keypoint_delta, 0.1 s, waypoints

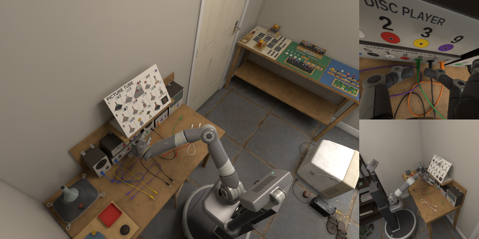R -230 1386 747, -40 74 55, 62 -22 75, 21, tips 0 -24 158, 30 125 157, 0 21 161, -30 125 156. Camera 1460, 6 81 59, 100 -7 0

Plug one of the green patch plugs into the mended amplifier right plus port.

R505490496492498495497498502t500501500i500501500m500500499r500500500
